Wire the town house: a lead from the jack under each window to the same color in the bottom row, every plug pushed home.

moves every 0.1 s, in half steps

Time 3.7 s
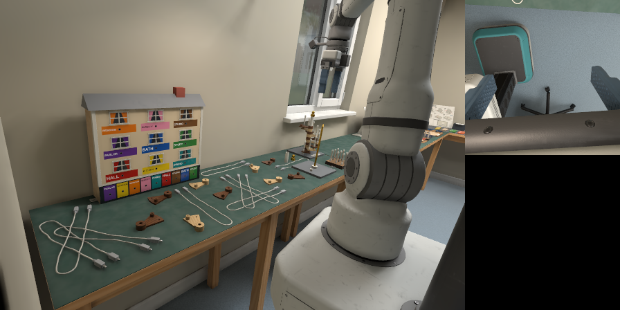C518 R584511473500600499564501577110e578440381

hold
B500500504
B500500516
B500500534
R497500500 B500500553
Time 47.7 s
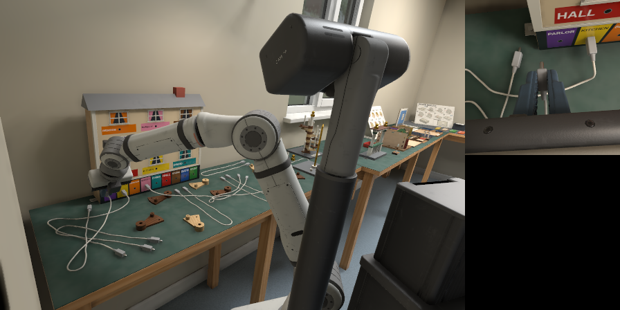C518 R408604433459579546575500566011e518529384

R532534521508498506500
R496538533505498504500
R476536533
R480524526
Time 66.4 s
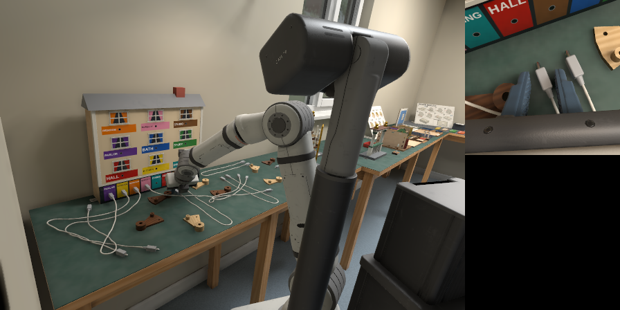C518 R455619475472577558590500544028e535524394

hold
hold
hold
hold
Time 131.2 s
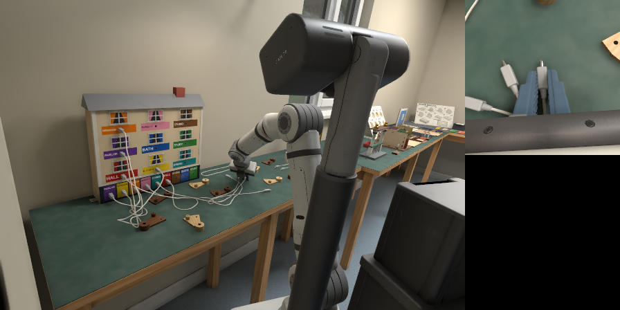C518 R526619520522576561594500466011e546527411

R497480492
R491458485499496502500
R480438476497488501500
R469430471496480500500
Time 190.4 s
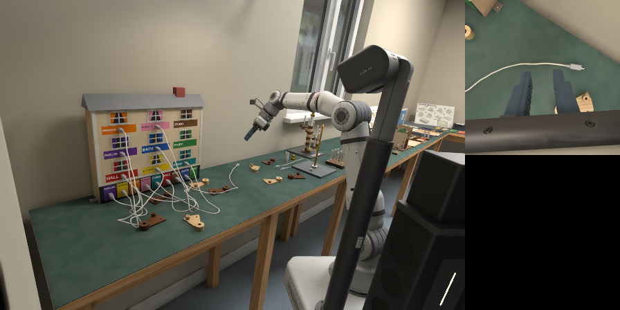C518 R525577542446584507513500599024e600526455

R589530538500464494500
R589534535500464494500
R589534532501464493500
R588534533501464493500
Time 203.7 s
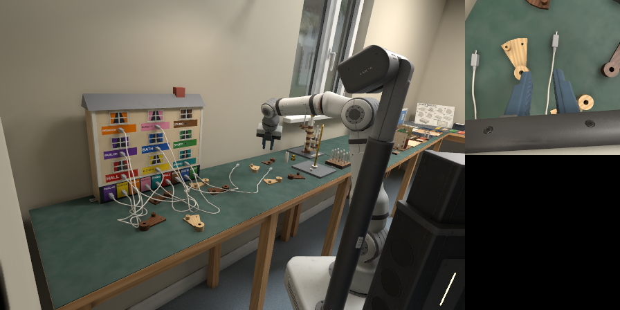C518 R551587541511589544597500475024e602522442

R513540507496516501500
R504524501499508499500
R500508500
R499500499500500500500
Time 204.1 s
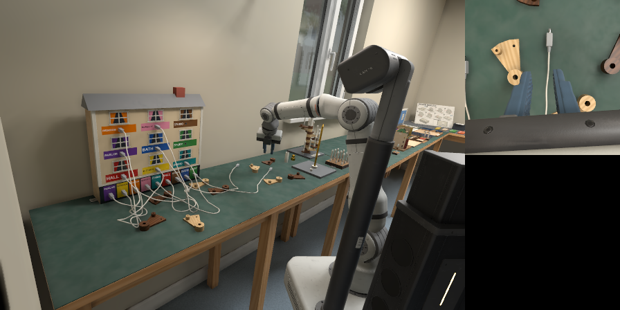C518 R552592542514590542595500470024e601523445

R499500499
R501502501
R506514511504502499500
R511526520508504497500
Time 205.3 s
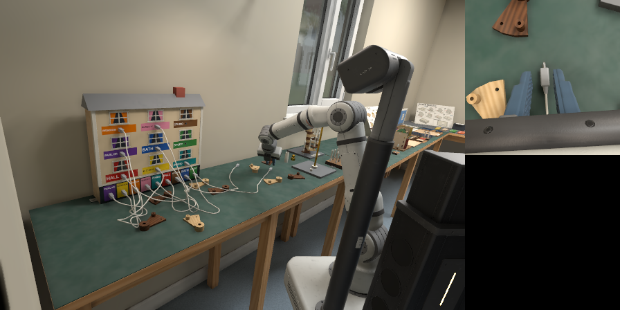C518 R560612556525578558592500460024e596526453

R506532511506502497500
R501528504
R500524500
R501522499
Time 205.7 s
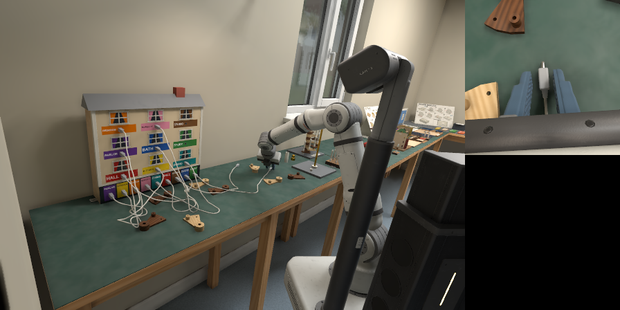C518 R561618557526577559591500459024e594528456

R500514500
hold
hold
R500500500500500500476
hold
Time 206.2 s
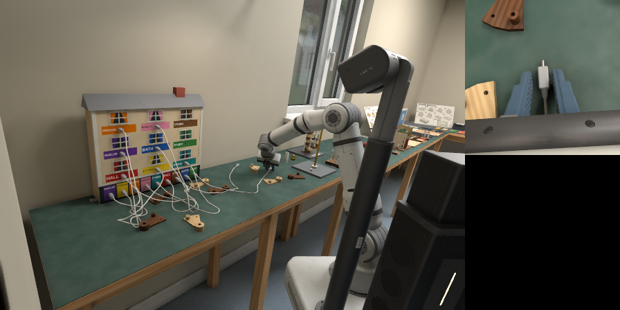C518 R561619557526576559591500459019e593528456

hold
hold
hold
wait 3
R496480493
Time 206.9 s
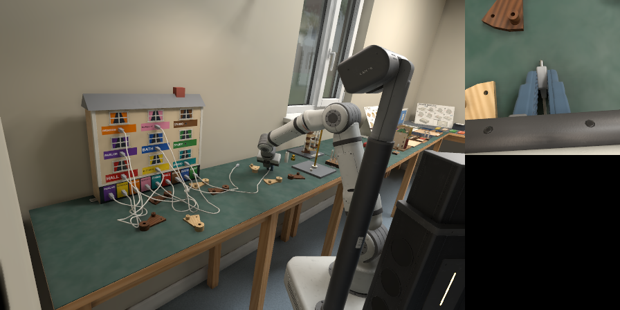C518 R561619557526576559591500459011e593528456

R489458483500496500500
R474438475500490500500
R459430471501482499500
R443424466503476500500
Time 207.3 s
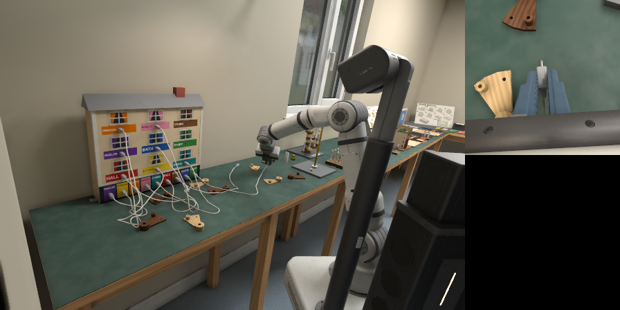C518 R555607552522576561594500466011e596525450

R436420462503472500500
R430422457503470500500
R428430451501468499500
R425442442500468500500
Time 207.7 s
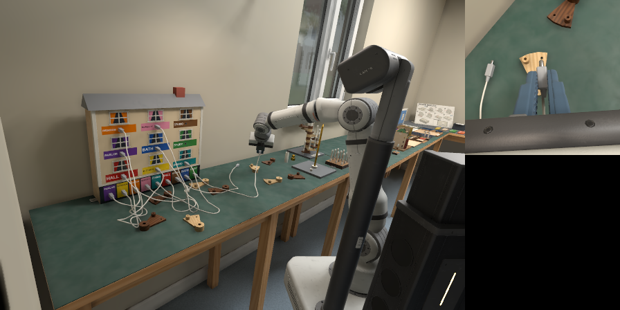C518 R541591543508575566599500488011e599522441

R422452437499468501500
R419462428497468500500
R420472424497468500500
R420480421497468500500
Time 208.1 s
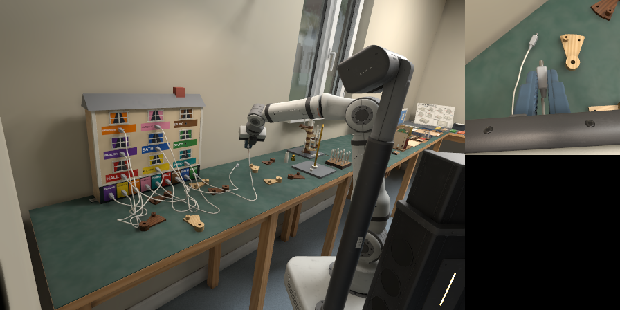C518 R523582528493576565599500512011e601520434

R422482420494470500500
R420482418494470500500
R420482418496470499500
R419484420499468499500
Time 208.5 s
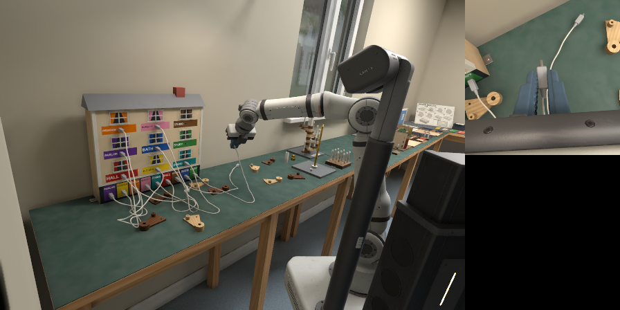C518 R506578510479578559594500534011e600520431

R416486423500468500500
R416486426500470503500
R415488427501470501500
R412492435503470503500
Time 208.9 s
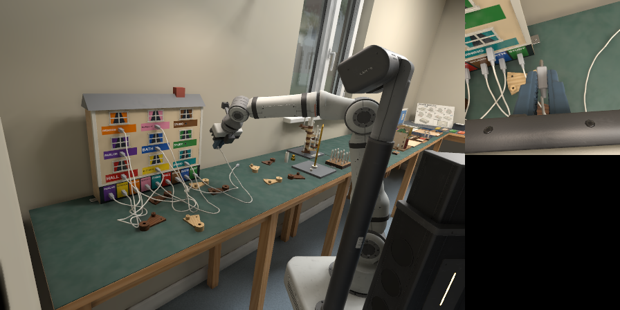C518 R488575493466577554584500554011e595521430

R412494447504472504500
R421500478503480503500
R435506506501488501500
R451510524
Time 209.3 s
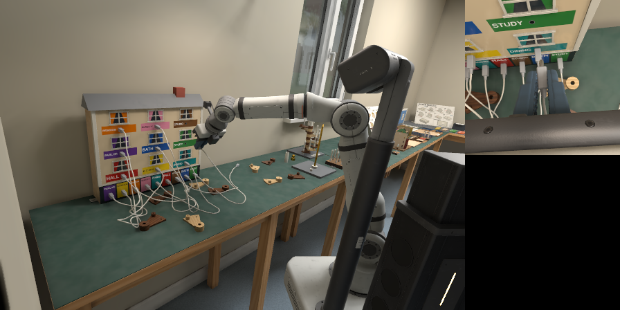C518 R471576488457576549575500566011e585524431

R465506527
R482502518
hold
R501498499501498501500
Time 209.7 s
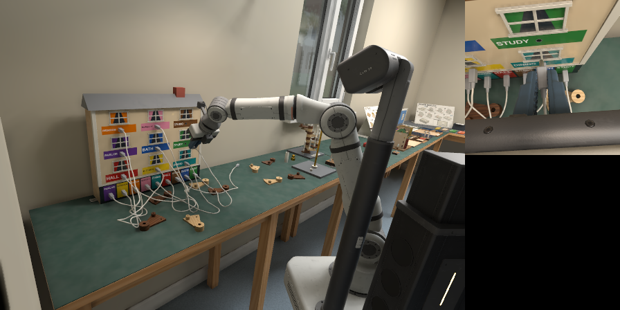C518 R466576491456575549574500567011e580527434

hold
R500500500
hold
hold
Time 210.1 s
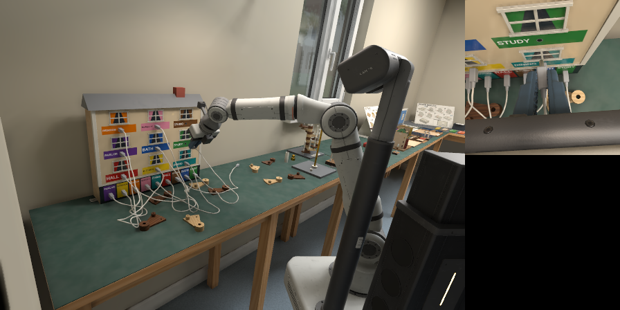C518 R466576491456575549574500567011e581526433

hold
hold
hold
hold
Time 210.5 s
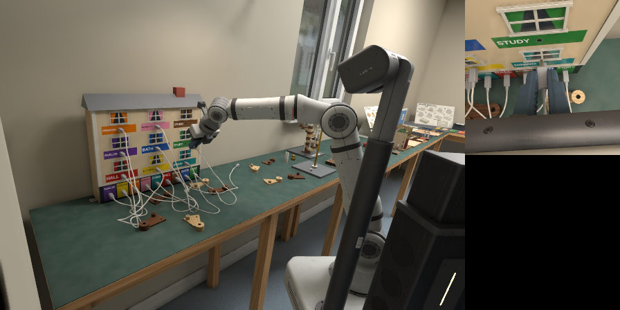C518 R466576491456575549574500567011e581526433

hold
R492500509
R483500517
R480502520
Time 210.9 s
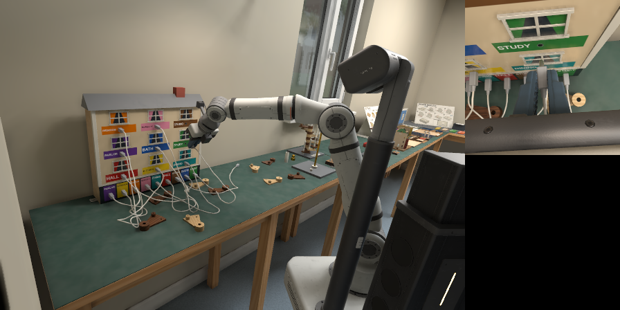C518 R464577493456575549574500567011e579527435

R485500516
R489498514
R490498513
R490500513
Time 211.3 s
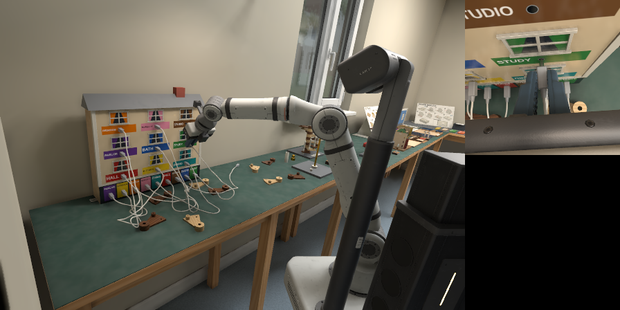C518 R461577496456575549574500567011e576529436

R487500513
R486500514
R483500517
hold
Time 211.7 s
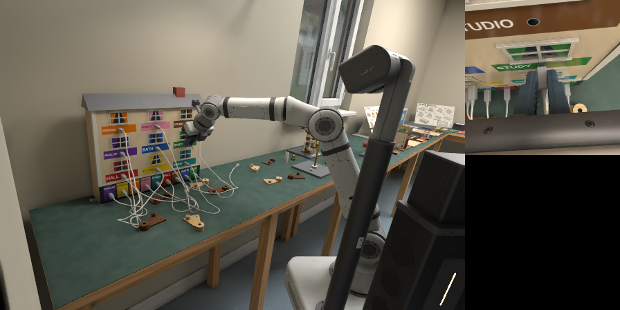C518 R460576498457576548574500567011e573531438

hold
hold
R496500504
R500500500
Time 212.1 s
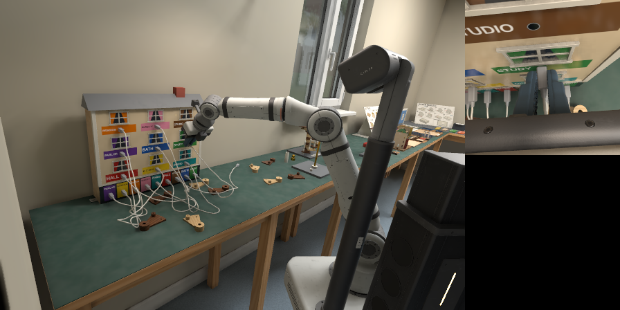C518 R460576498456576548574500567011e573531438

hold
R500498500501500501513
hold
hold
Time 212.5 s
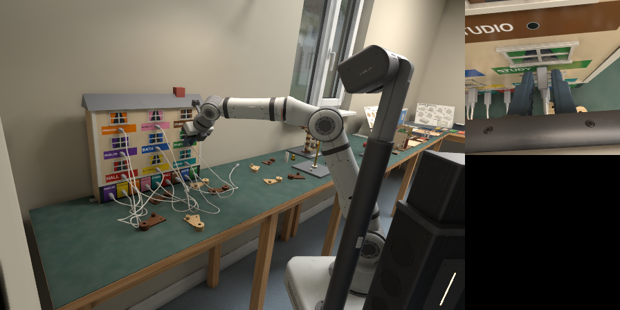C518 R460576498456575549574500567024e574530437

hold
R503498497
R511484486
R524468476500502500500
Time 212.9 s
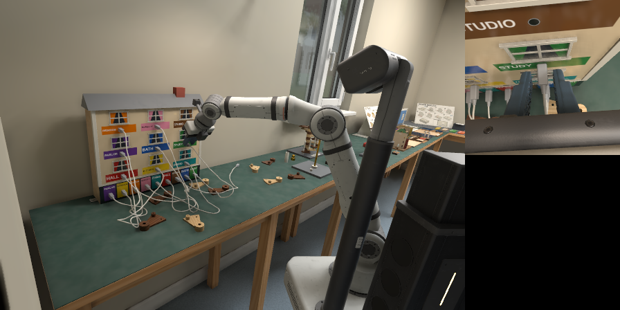C518 R461574496456575549574500567024e575530437

R541456464499512499500
R556458466494520497500
R566484504493526496500
R570514552491530494500
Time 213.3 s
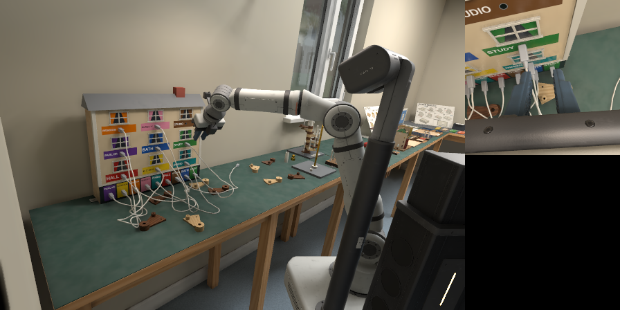C518 R474568494465578553584500555024e582526433

R566536582491532494500
R564540586493530496500
R564540586493530496500
R564540586493530496500
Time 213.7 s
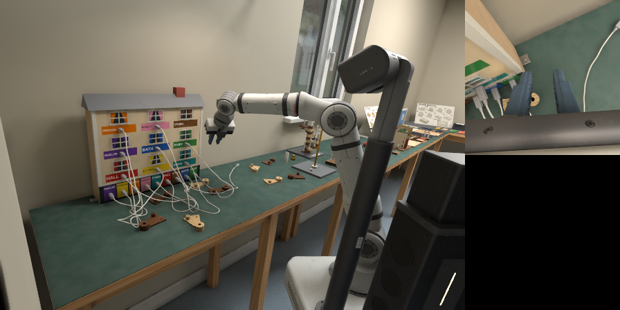C518 R488577512480582554594500534024e583526438

R563540584494530497500
R564540583493528499500
R564540583493528499500
R563538584493530499500
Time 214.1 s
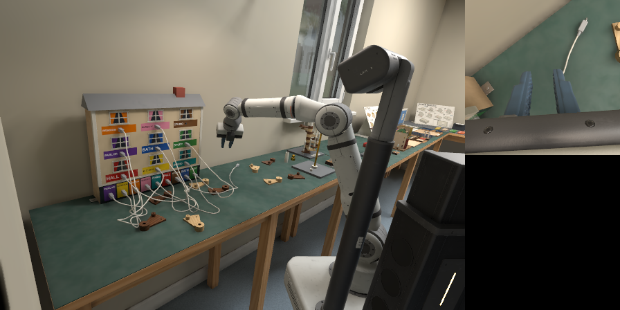C518 R502586531493585552599500513024e583528445

R558538586493532499500
R556538589493532499500
R549536590493534499500
R540534587493536501500
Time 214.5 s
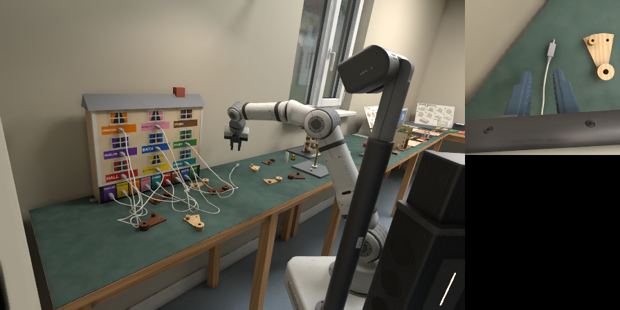C518 R513594550506588547599500488024e579534457

R530544575494536503500
R522554555496534501500
R510554530497526500500
R504546510497516500500
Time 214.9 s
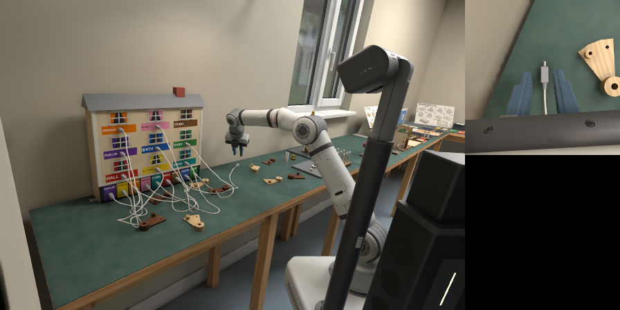C518 R517605560515590542594500466024e573543468

R501524501499508501500
hold
R500500500
hold
hold
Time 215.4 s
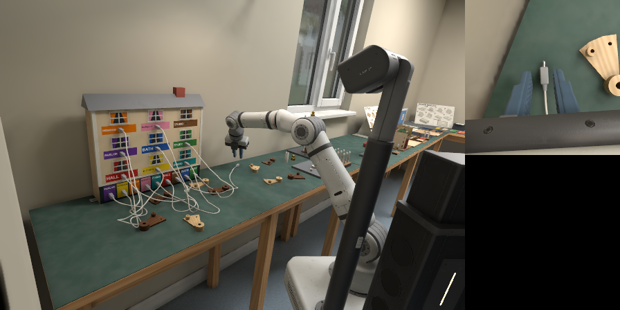C518 R517607560515590541593500464024e572544469

R500504500506500497500
R500512500511502494500
R500522500518502493500
R501528501523502491500
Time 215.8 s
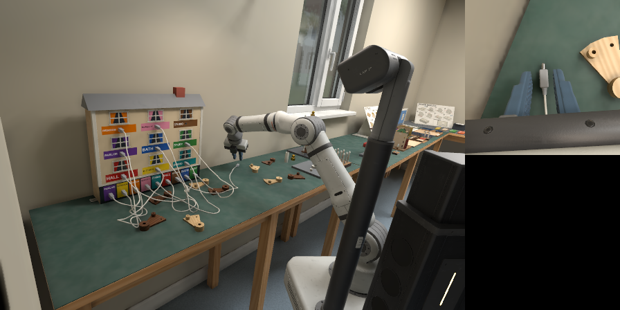C518 R517611560520585550593500463024e572543468

R500526500521502493500
R499524501518502493500
R500522500513502496500
R500522500507502499500
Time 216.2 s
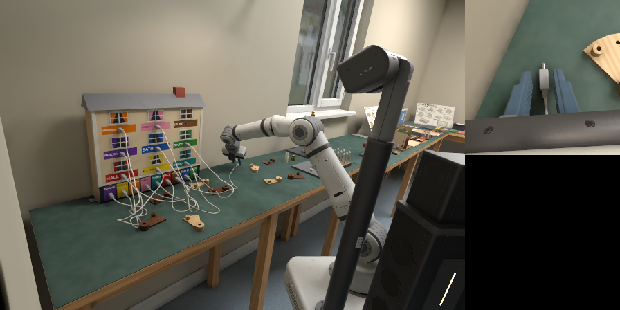C518 R517616560524577559592500462024e570544466

R501518501
R500516500501500499500
R500510500
R500504500
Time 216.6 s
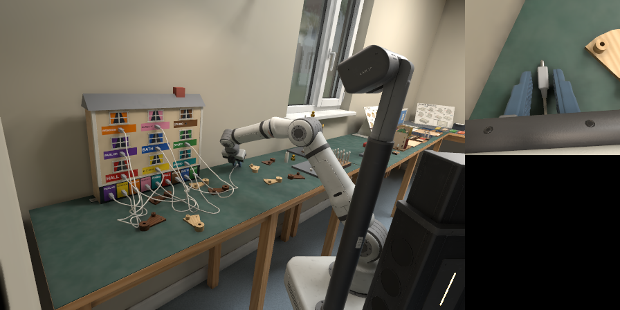C518 R517619561525576560592500462024e569544466

hold
R501500499500500500476
hold
hold
hold
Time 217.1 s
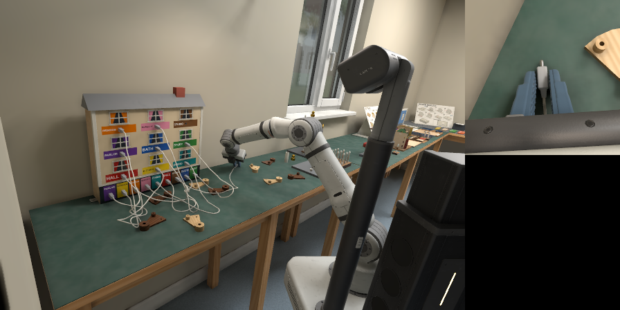C518 R517619560525576560592500462012e569544466

hold
hold
hold
hold
R496480493
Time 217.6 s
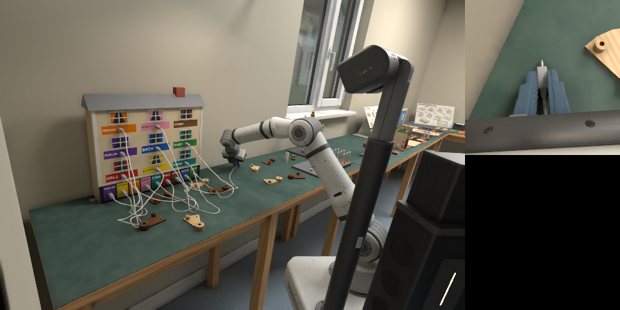C518 R517619560525577559592500462011e569544466

R494458483501498499500
R489442469504494499500
R486434458507492499500
R483426449510488496500
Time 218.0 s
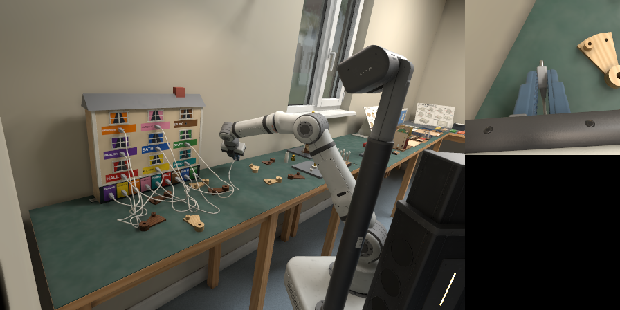C518 R515606553522574564594500466011e571540460

R481418442514486494500
R480418438514486494500
R478418436513484496500
R477422432511484497500
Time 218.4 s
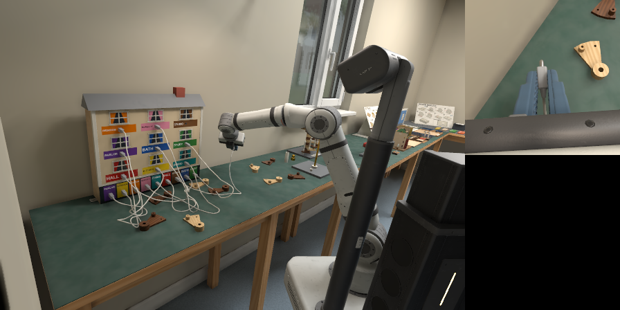C518 R510588540517566573598500478011e577532449

R478426428510484499500
R477432424504482499500
R475440420500482500500
R474446412496482501500
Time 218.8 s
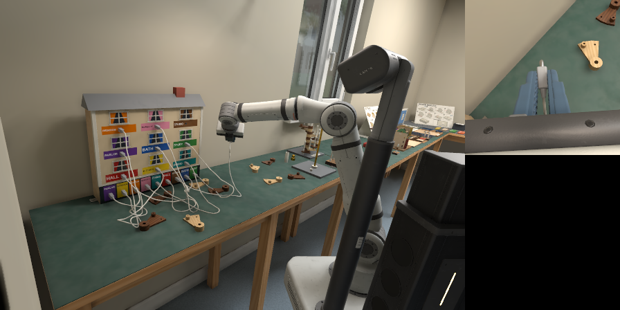C518 R505574523507564577600500491011e583526439

R475454408493482501500
R477462404489482500500
R477470401484482499500
R477474398483482500500
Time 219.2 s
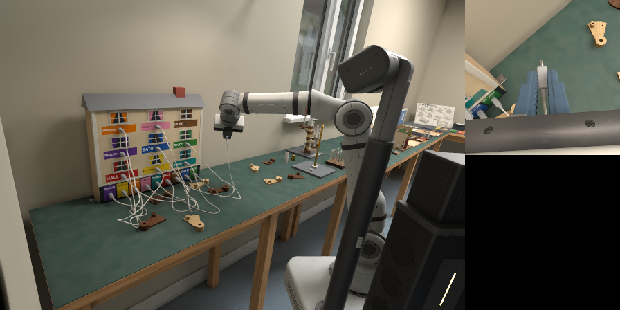C518 R500566502497570571600500505011e589523431

R477476398482482499500
R477476398482482499500
R477476398480482497500
R477474395482482496500
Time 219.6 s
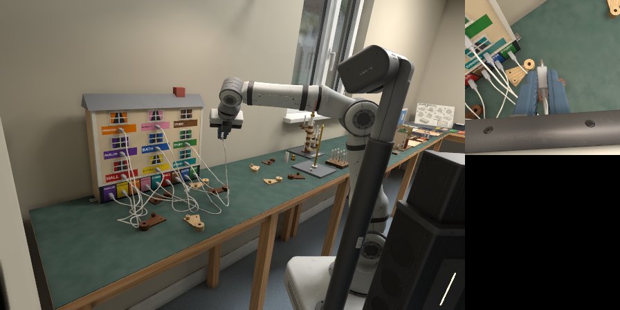C518 R495560479489579560598500518011e592522427

R475476400482480496500
R468476418486474497500
R463476444491470497500
R457480486500466500500
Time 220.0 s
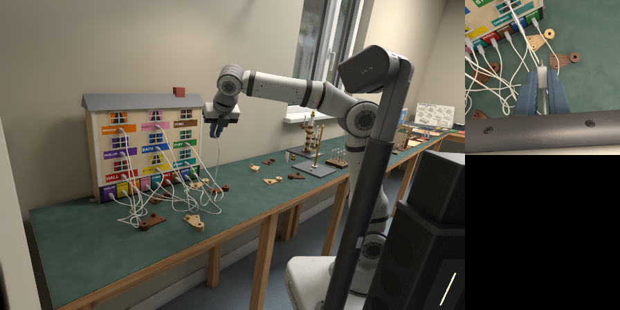C518 R487555464480584550593500537011e591522424

R456486527506466503500
R458490557510466507500
R457494567513468507500
R455496571513472507500
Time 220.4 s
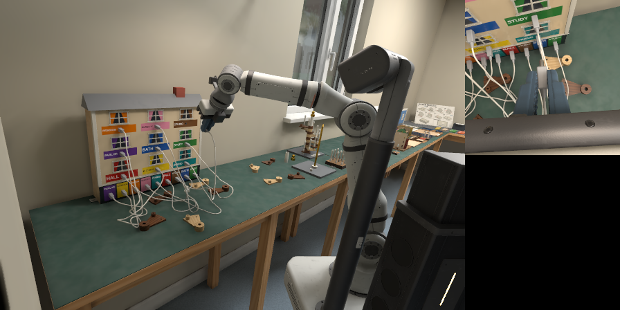C518 R478553475465580549581500559011e589523427

R452500568510476507500
R457504561507484507500
R461506551504492504500
R466506543501496501500
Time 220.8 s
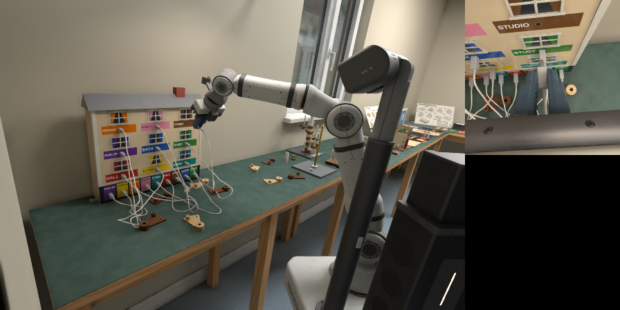C518 R469554488457576548574500567011e583525432

R472506531501498501500
R486502517
R496500504
hold
hold
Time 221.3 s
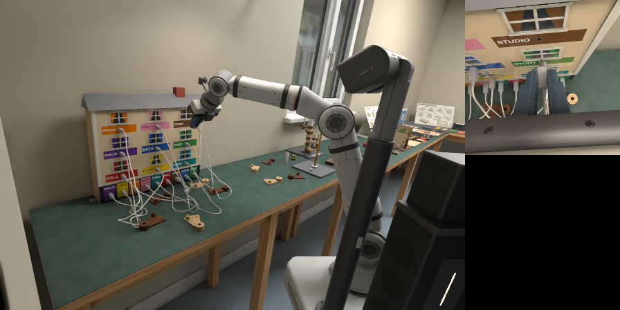C518 R466555491456576548574500567011e579527434

R492500509
R483500517499500499500
R482502518
R486500514
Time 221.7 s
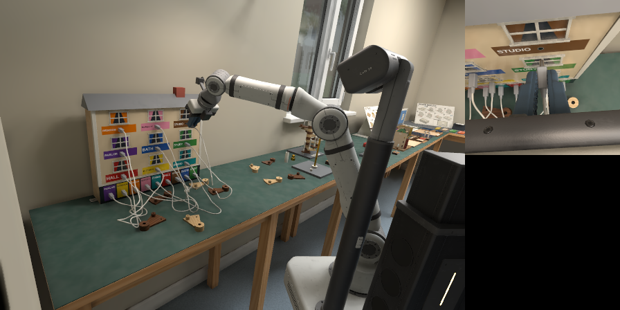C518 R463555494457576548574500567011e575529436

R489498514
R489500514
R487500513
R489498511
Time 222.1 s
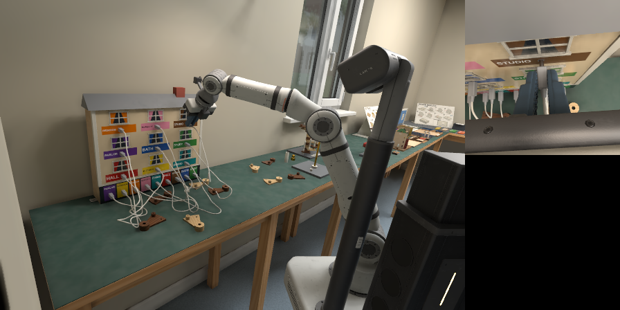C518 R461555496457576548574500567011e572531438

R486500514
R486498517
R486500517
hold
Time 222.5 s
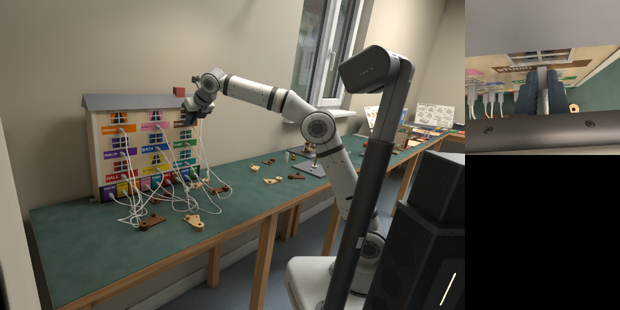C518 R460555498458578547574500567011e569533439

hold
R496500504
R500500500
R501500499
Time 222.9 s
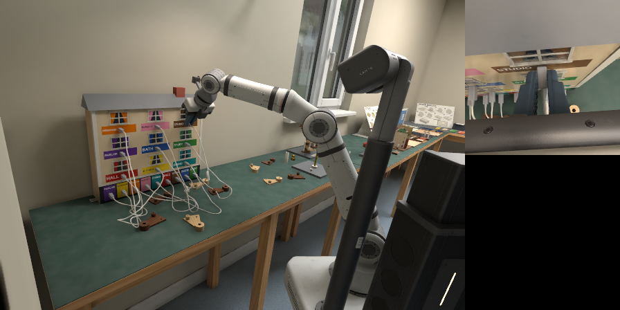C518 R460555498457576548574500567011e570533439

R501500499501500501513
hold
hold
hold
